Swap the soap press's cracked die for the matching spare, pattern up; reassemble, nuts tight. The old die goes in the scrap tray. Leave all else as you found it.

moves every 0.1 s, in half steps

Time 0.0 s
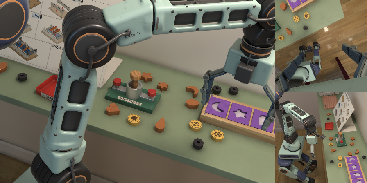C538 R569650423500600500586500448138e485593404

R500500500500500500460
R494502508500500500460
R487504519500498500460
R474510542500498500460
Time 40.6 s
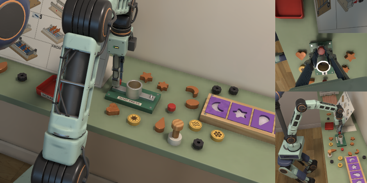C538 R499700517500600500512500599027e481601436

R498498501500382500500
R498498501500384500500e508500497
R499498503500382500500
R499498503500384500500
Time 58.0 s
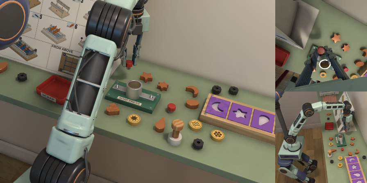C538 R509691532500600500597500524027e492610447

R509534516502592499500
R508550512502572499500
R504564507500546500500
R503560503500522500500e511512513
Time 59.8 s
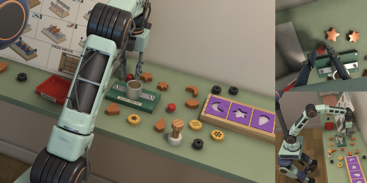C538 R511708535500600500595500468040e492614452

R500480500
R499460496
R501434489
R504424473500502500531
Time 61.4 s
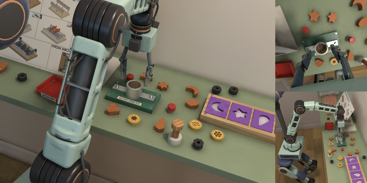C538 R514693512500600500594500466071e488600431

R502534499
R501542497500502500500
R499538498
R499524498
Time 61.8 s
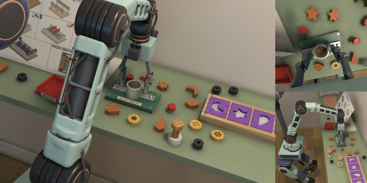C538 R514701511500600500594500465071e489601433

R500508500
hold
R500500500500500500460
R500500500500500500460
R500500500500500500460
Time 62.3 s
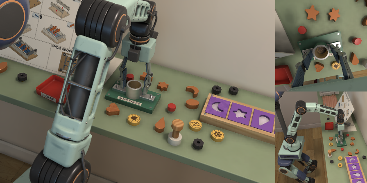C538 R514702511500600500594500465063e489601433

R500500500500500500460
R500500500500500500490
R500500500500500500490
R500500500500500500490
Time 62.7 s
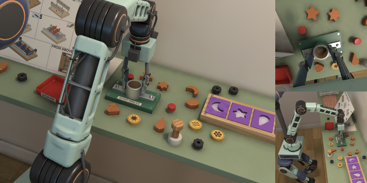C538 R514702511500600500594500465054e489601433

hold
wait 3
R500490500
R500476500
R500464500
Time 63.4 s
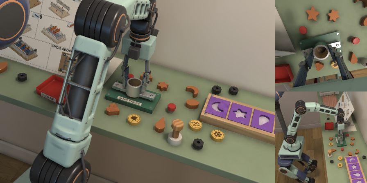C538 R514699511500600500594500465053e488601433

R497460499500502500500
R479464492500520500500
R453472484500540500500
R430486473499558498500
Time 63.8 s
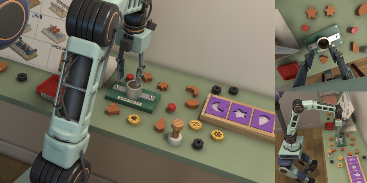C538 R507692509500600500584500446054e485599429

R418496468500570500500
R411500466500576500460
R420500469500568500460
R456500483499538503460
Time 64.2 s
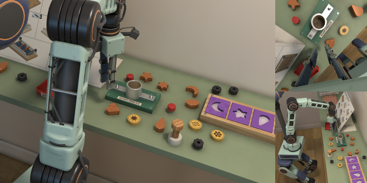C538 R491692503501600500551500414031e477595420

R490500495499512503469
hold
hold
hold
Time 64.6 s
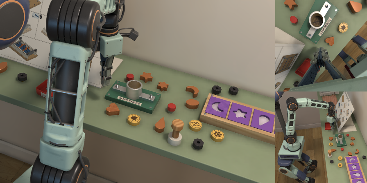C538 R490692502500600500547500411000e476595420

R512500504500490500540
R529500511500476500540
R553500520500454500540
R572500527500438500540
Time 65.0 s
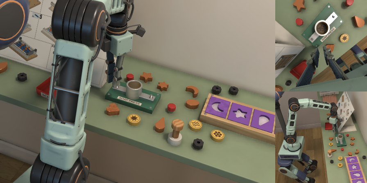C538 R498692505500600500567500426025e479596423

R582500530500430500540
R580502531500432500539
R558504523500448500500
R537504515500466500500
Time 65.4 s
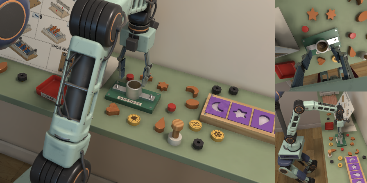C538 R513692511499600499592500462071e486599430

R515502506
R504502501501496497500
R500500500
hold
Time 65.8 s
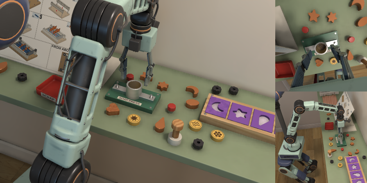C538 R514692511500600500594500465071e487600431

R500504500
R500518500
R500532500
R499544498
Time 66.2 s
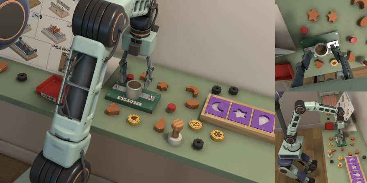C538 R514696511500600500594500465071e488600432

R497544499
R497530499
R500512500
hold
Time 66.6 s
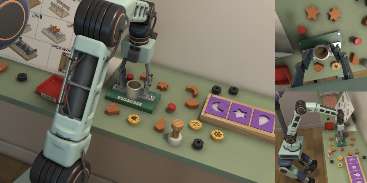C538 R514703511500600500594499465071e488601433

hold
R500500500501500502460
R500500500501500502460
R500500500500500500460
R500500500500500500460
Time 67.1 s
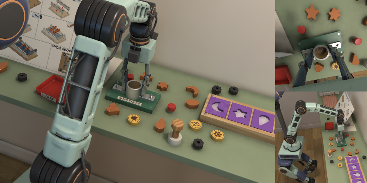C538 R514703511500600500594500465054e488601433

R500500500500500500490
R500500500500500500490
R500500500500500500490
hold
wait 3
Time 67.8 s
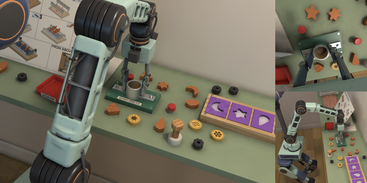C538 R514703511500600500594500465053e488601433

R500488500
R500476500
R500466500
R496462499500504500500
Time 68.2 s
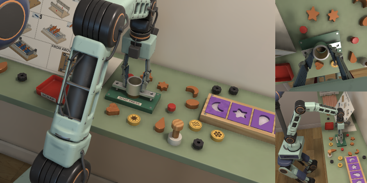C538 R514697511500600500594500465053e488601432

R477462493500520500500
R454470482500540500500
R432484474499558498500
R418494470500570500500
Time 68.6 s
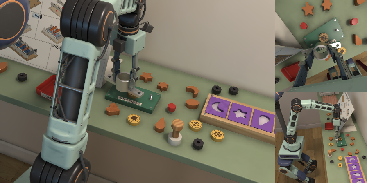C538 R503692507501600500576500435053e482597426

R412498468498576501500
R413500466498576501500
R413506468501576502500
R418516468501572502500
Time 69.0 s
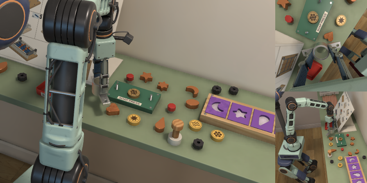C538 R486693500501600500535500406053e475594418

R442540477501554502500
R467558488498532501500
R485558494499514503500
R496544499501504502500
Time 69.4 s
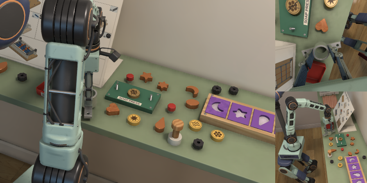C538 R477704497500600499508499400053e473594419

R500526500
R500512500
hold
hold
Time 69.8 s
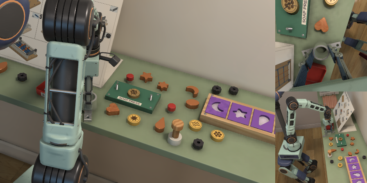C538 R477707497500600500508500400053e474595420

hold
R500500500500500500512
hold
hold
hold
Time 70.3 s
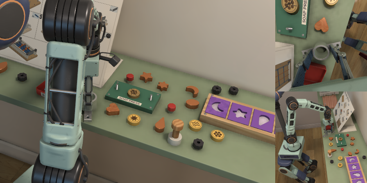C538 R477707497500600500508500400066e474595420

hold
R500494500
R500484500
R500466500
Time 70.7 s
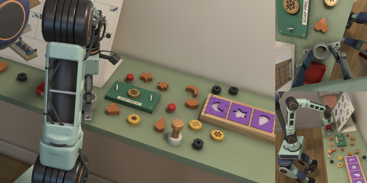C538 R477706497500600500508500400066e474595420

R505454503500496500490
R532456513499472498500
R563468524499448498500
R582484530498432501500
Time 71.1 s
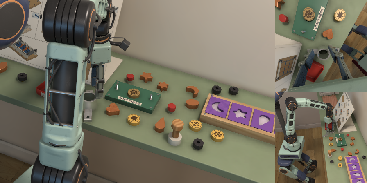C538 R486697500500600500534500406056e475594418

R587496532498424501500
R590502536500422500500
R587502534502422499500
R584504531500426500500
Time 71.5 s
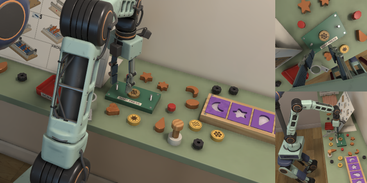C538 R503697507500600500576500435056e482598427

R575508528500434500500
R551516521502456499500
R522522510501480497500
R503514501501492497500
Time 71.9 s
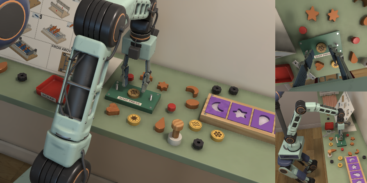C538 R514700511500600499594500465056e488601433

R500506500
hold
hold
R500508500
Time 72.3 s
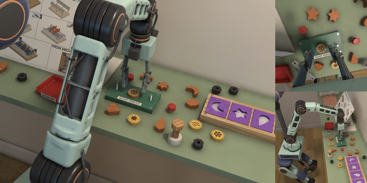C538 R514701511500600500594500465056e488601433

R500516500
R500526500
R500528500
R499518498
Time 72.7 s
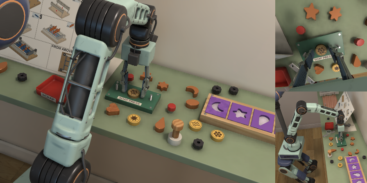C538 R514706511500600500594500465056e489602434

R500506500
R500502500
R500502500500500500460
R500500500500500500460
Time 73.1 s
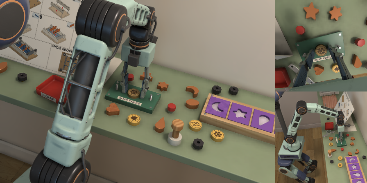C538 R514706511500600500594500465049e489602435

R500500500500500500460
R500500500500500500460
R500500500500500500490
R500500500500500500490
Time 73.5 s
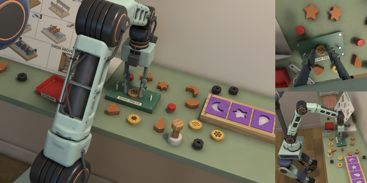C538 R514706511500600500594500465040e489602435

R500500500500500500490
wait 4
R500492500
R497480499
R485456501
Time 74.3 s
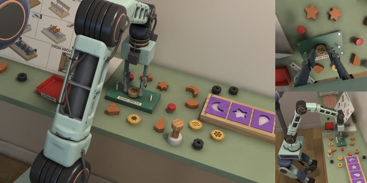C538 R514703511500600500594500465040e488601434

R465440503
R431454502498498501500
R404480502498496501500
R393496502500496500500
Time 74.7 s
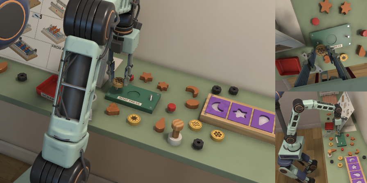C538 R497695512500600500594500467040e483599430

R389498501500496500500
R391500502498496501500
R390500505498496501500
R389500503501496502500
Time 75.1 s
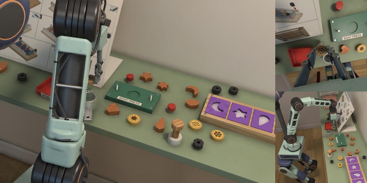C538 R473695512501600499595499470040e477598429

R391500502501496502500
R395504501501496502500
R402510503
R437522502
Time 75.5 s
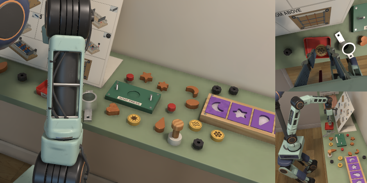C538 R451697513501600500596499472040e472599432

R471530501
R492522501501498502500
hold
R502500499500500500500
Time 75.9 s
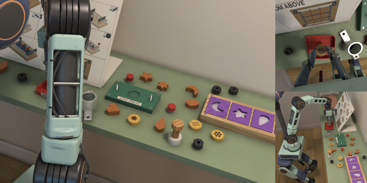C538 R449700513500600500596500472040e471599434

hold
R500502500
R498514501
R498526501
R498536501
